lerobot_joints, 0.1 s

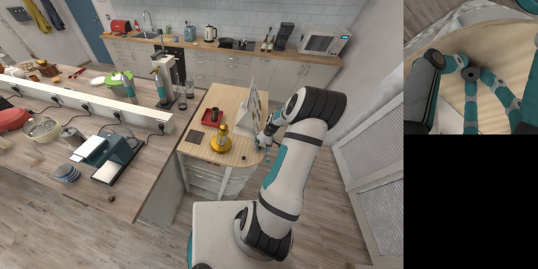R joints 26 37 103 0 39 -102, 541 -229 17, 0 0 -100, 24 97 0, 24, tips 0 -20 147, 113 -37 129, 12 16 147, -12 17 147, -110 -35 132. Torso joints 735. Base. Camera 20 183 777, 65 -2 -76, -2 -100 0
{"j1.pos": 25.6, "j2.pos": 37.5, "j3.pos": 103.3, "j4.pos": 0.3, "j5.pos": 39.1, "j6.pos": -101.8, "grip.pos": 15, "thumb_x.pos": 0.0, "thumb_y.pos": -19.6, "thumb_z.pos": 146.7, "index_x.pos": 113.0, "index_y.pos": -36.7, "index_z.pos": 129.1, "middle_x.pos": 11.9, "middle_y.pos": 16.4, "middle_z.pos": 146.9, "ring_x.pos": -11.8, "ring_y.pos": 16.8, "ring_z.pos": 146.9, "little_x.pos": -109.7, "little_y.pos": -35.4, "little_z.pos": 132.1, "t1.pos": 734.7, "forward.pos": 0.0, "left.pos": 0.0, "turn_left.pos": 0.0}

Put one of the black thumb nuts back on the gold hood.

{"j1.pos": 25.6, "j2.pos": 37.5, "j3.pos": 103.4, "j4.pos": 0.3, "j5.pos": 39.1, "j6.pos": -101.8, "grip.pos": 5, "thumb_x.pos": 0.0, "thumb_y.pos": -19.6, "thumb_z.pos": 145.7, "index_x.pos": 112.6, "index_y.pos": -36.2, "index_z.pos": 129.5, "middle_x.pos": 9.9, "middle_y.pos": 14.4, "middle_z.pos": 146.9, "ring_x.pos": -11.8, "ring_y.pos": 15.8, "ring_z.pos": 146.9, "little_x.pos": -112.9, "little_y.pos": -37.3, "little_z.pos": 128.1, "t1.pos": 734.7, "forward.pos": 0.1, "left.pos": -0.1, "turn_left.pos": 0.0}
